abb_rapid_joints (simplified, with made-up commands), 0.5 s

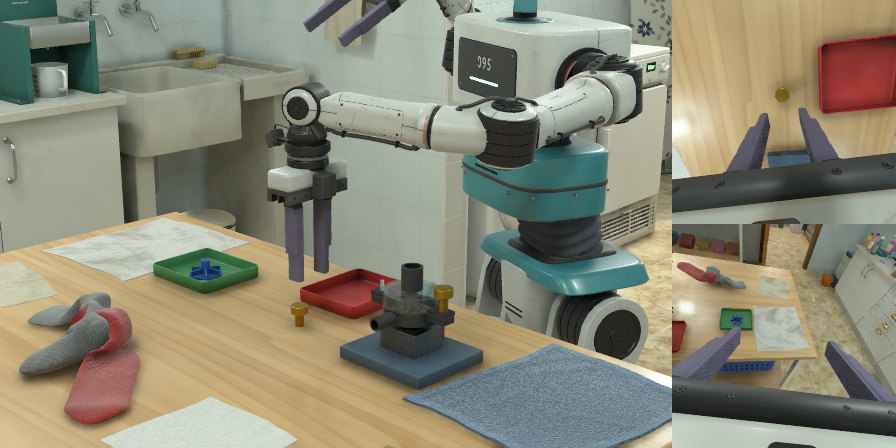R joints 99 124 -36 144 -63 74 19, 300 -362 394, 84 7 -54, 14 -98 10, 128. L joints 85 30 -81 77 -96 95 -19, 551 180 101, 0 0 -100, -90 -43 -1, 45. Torso joints 391. Base. Camera 1131 1721 668, -36 -89 -29, -93 38 -1
T_ROB_R: MoveAbsJ [98.9,124.0,-36.5,143.7,-63.5,74.4,18.8], v10, fine, tool0;
T_ROB_R: g_MoveTo 128.0;
T_ROB_L: MoveAbsJ [84.8,30.2,-80.7,76.6,-96.2,95.4,-19.0], v10, fine, tool0;
T_ROB_L: g_MoveTo 44.5;
Set_torso [390.8];
Set_base [0.0,0.0,0.0];

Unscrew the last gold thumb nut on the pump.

T_ROB_R: MoveAbsJ [98.9,124.0,-36.4,143.8,-63.4,74.4,18.8], v10, fine, tool0;
T_ROB_L: MoveAbsJ [89.2,46.5,-77.5,89.1,-90.7,102.1,-68.1], v300, fine, tool0;
Set_base [-0.1,0.0,0.0];
